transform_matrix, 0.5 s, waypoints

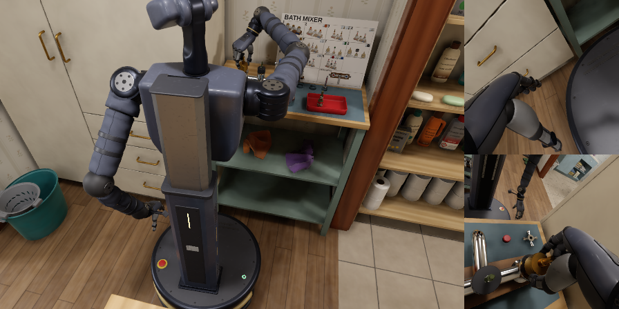R 570 -77 976, 0 0 -100, -70 71 0, 22, tips 15 20 124, 15 70 125, 6 44 73, -10 40 65, -21 39 59. L 68 242 409, 0 0 -100, -100 0 0, 96, tips 15 12 123, 21 -106 124, 4 -106 125, -13 -107 122, -28 -104 102. Base. Camera -770 -229 1673, 72 10 -68, 16 -99 1
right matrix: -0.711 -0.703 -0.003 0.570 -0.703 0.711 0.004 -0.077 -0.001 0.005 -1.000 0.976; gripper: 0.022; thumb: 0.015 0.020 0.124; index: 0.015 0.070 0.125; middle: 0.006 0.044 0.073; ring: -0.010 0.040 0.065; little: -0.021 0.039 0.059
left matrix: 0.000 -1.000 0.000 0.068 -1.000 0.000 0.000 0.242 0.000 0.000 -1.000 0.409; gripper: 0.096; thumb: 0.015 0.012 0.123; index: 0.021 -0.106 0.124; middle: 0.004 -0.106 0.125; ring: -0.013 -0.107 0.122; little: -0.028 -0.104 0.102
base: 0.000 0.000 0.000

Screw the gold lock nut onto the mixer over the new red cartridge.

right matrix: -0.997 -0.074 0.005 0.571 -0.074 0.997 -0.002 -0.078 -0.005 -0.002 -1.000 0.976; gripper: 0.007; thumb: 0.015 0.040 0.120; index: 0.017 0.053 0.121; middle: 0.006 0.044 0.067; ring: -0.010 0.040 0.059; little: -0.020 0.040 0.055
